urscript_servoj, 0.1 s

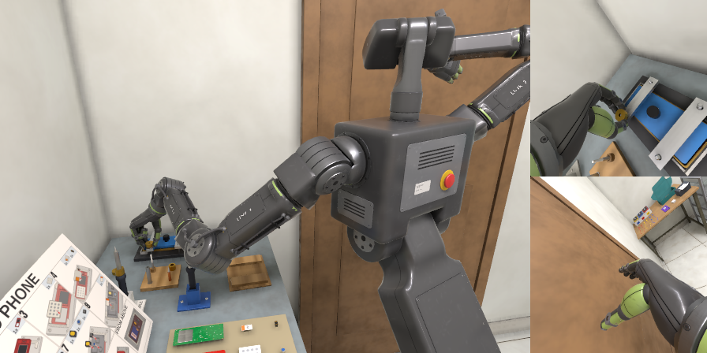R joints 34 144 30 141 -81 115 15, 216 -383 586, 82 -55 -14, -57 -80 -20, 96, tips 15 -12 123, 21 106 124, 4 106 125, -13 107 122, -28 104 102. L joints 28 43 -9 81 16 -80 47, 530 518 60, -1 2 -100, -67 -75 0, 18, tips 16 -31 124, 24 -64 125, 6 -64 125, -10 -40 61, -21 -39 55. Torso joints 433. Base. Camera -447 625 578, 83 -46 -32, -49 -87 -2
servoj([0.5919, 2.5153, 0.5276, 2.4565, -1.4152, 2.0065, 0.2618]) # right
rq_move(0) # right
set_thumb([0.015, -0.012, 0.123]) # right
set_index([0.021, 0.106, 0.124]) # right
set_middle([0.004, 0.106, 0.125]) # right
set_ring([-0.013, 0.107, 0.122]) # right
set_little([-0.028, 0.104, 0.102]) # right
servoj([0.4822, 0.7539, -0.1557, 1.4155, 0.2783, -1.4042, 0.8160]) # left
rq_move(207) # left
set_thumb([0.016, -0.031, 0.124]) # left
set_index([0.024, -0.064, 0.125]) # left
set_middle([0.006, -0.064, 0.125]) # left
set_ring([-0.010, -0.040, 0.061]) # left
set_little([-0.021, -0.039, 0.055]) # left
set_torso([0.433])
set_base([0.000, 0.000, 0.0000])

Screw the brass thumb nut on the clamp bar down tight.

servoj([0.4139, 0.8620, -0.1249, 1.3960, 0.6242, -1.1764, 0.3615]) # left
rq_move(246) # left
set_thumb([0.016, -0.043, 0.121]) # left
set_index([0.023, -0.056, 0.123]) # left
set_middle([0.006, -0.057, 0.123]) # left
set_ring([-0.010, -0.041, 0.058]) # left
set_little([-0.021, -0.039, 0.054]) # left
set_base([0.000, 0.000, 0.0002])
